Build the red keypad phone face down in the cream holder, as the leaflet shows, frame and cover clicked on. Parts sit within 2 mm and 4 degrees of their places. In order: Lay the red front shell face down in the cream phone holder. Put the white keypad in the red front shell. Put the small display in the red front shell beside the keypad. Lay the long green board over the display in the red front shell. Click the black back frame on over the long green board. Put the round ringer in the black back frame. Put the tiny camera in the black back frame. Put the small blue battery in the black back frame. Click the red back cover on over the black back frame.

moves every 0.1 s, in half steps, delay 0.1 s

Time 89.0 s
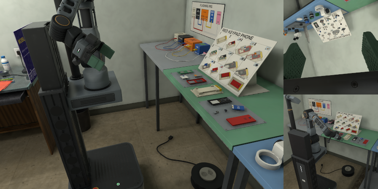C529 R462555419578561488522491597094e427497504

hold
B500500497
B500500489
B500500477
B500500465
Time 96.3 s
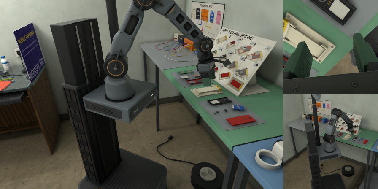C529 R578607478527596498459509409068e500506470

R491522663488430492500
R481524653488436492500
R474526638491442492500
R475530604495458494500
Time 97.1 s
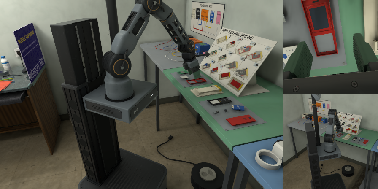C529 R572621521533594506520499402068e504513489

R500512500
R499506498
hold
hold
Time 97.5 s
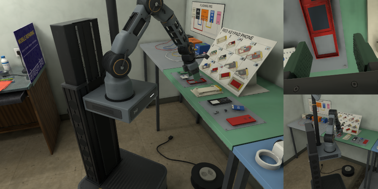C529 R572622521533594506520500402068e505514489

hold
R503500500500500500492
R504502502
R509506505
R516510510502498499500
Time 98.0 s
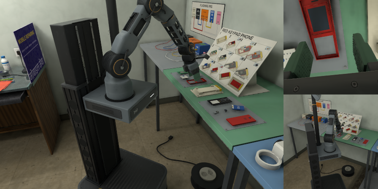C529 R574623522534594507520500402060e506514490

R520514515
R522514515
R522514515
R521514514
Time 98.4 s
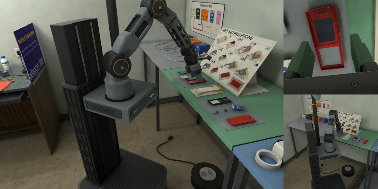C529 R578626525534594507521500402060e510519492

R514514512500498500500
R508512507
R504510502
hold
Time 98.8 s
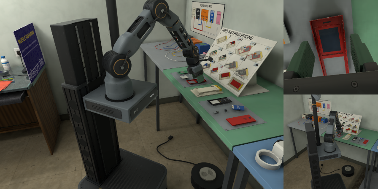C529 R580628527534594508522500402060e512521493

R500502500
R500500500502500499485
hold
R500500500500500500500
